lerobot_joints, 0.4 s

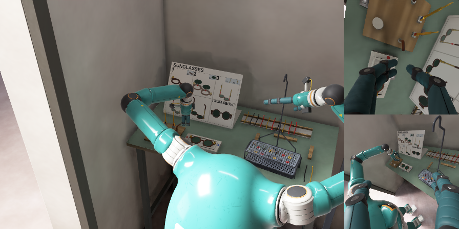R joints 98 59 -17 117 -69 82 -43, 335 -29 484, 23 78 -58, 78 -51 -37, 126, tips 0 -75 146, 12 74 147, -12 74 147. L joints 62 100 -56 105 -94 72 56, 448 499 114, 22 15 -96, 83 49 27, 19, tips 0 19 146, 12 -17 147, -12 -17 147. Torso joints 470. Base. Camera -856 -442 1312, 64 50 -58, 60 -80 -3
{"right_j1.pos": 97.6, "right_j2.pos": 59.1, "right_j3.pos": -17.3, "right_j4.pos": 117.2, "right_j5.pos": -69.2, "right_j6.pos": 82.1, "right_j7.pos": -42.8, "right_grip.pos": 100, "right_thumb_x.pos": 0.0, "right_thumb_y.pos": -74.9, "right_thumb_z.pos": 145.6, "right_index_x.pos": 11.5, "right_index_y.pos": 73.6, "right_index_z.pos": 146.7, "right_middle_x.pos": -11.5, "right_middle_y.pos": 73.6, "right_middle_z.pos": 146.7, "left_j1.pos": 61.6, "left_j2.pos": 100.3, "left_j3.pos": -55.8, "left_j4.pos": 105.1, "left_j5.pos": -93.6, "left_j6.pos": 71.6, "left_j7.pos": 56.4, "left_grip.pos": 15, "left_thumb_x.pos": 0.0, "left_thumb_y.pos": 18.8, "left_thumb_z.pos": 146.1, "left_index_x.pos": 11.5, "left_index_y.pos": -16.7, "left_index_z.pos": 146.9, "left_middle_x.pos": -11.5, "left_middle_y.pos": -17.2, "left_middle_z.pos": 146.9, "t1.pos": 470.5, "forward.pos": 0.0, "left.pos": 0.0, "turn_left.pos": 0.0}

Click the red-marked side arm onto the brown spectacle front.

{"right_j1.pos": 97.5, "right_j2.pos": 59.1, "right_j3.pos": -17.3, "right_j4.pos": 117.3, "right_j5.pos": -69.2, "right_j6.pos": 82.1, "right_j7.pos": -42.9, "right_grip.pos": 100, "right_thumb_x.pos": 0.0, "right_thumb_y.pos": -74.9, "right_thumb_z.pos": 145.6, "right_index_x.pos": 11.5, "right_index_y.pos": 73.6, "right_index_z.pos": 146.8, "right_middle_x.pos": -11.5, "right_middle_y.pos": 73.6, "right_middle_z.pos": 146.8, "left_j1.pos": 67.1, "left_j2.pos": 93.0, "left_j3.pos": -54.2, "left_j4.pos": 77.2, "left_j5.pos": -84.8, "left_j6.pos": 86.7, "left_j7.pos": 53.2, "left_grip.pos": 15, "left_thumb_x.pos": 0.0, "left_thumb_y.pos": 18.4, "left_thumb_z.pos": 145.9, "left_index_x.pos": 11.5, "left_index_y.pos": -17.1, "left_index_z.pos": 147.2, "left_middle_x.pos": -11.5, "left_middle_y.pos": -17.3, "left_middle_z.pos": 147.1, "t1.pos": 470.5, "forward.pos": 0.1, "left.pos": 0.0, "turn_left.pos": 0.0}
